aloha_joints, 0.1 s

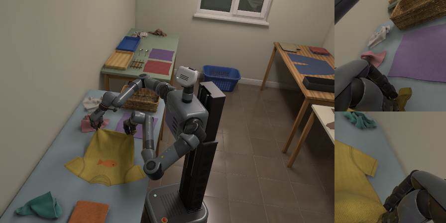R joints 27 78 -33 126 57 -59 38, 553 -251 938, -1 -1 -100, 96 29 -1, 0, tips 16 37 124, 24 52 124, 6 50 126, -13 47 121. L joints 57 29 -67 130 49 -72 31, 346 -151 941, -1 0 -100, -28 96 1, 0, tips 16 -38 124, 24 -53 125, 6 -52 126, -13 -48 121. Torso joints 623. Base. Camera 692 1213 2098, -33 -75 -57, -94 34 9
[0.992, 0.500, -1.170, 2.265, 0.851, -1.265, 0.548, 0.00, 0.016, -0.038, 0.124, 0.024, -0.053, 0.125, 0.006, -0.052, 0.126, -0.013, -0.048, 0.121, 0.466, 1.370, -0.574, 2.191, 0.995, -1.038, 0.666, 0.00, 0.016, 0.037, 0.124, 0.024, 0.052, 0.124, 0.006, 0.050, 0.126, -0.013, 0.047, 0.121, 0.623, 0.000, 0.000, 0.000]

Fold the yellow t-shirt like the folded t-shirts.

[1.009, 0.509, -1.135, 2.279, 0.891, -1.286, 0.547, 0.00, 0.021, -0.070, 0.109, 0.023, -0.035, 0.117, 0.006, -0.040, 0.120, -0.013, -0.048, 0.121, 0.496, 1.371, -0.563, 2.195, 1.025, -1.068, 0.665, 0.00, 0.020, 0.068, 0.110, 0.023, 0.035, 0.117, 0.006, 0.038, 0.119, -0.012, 0.048, 0.120, 0.623, 0.000, 0.000, 0.000]
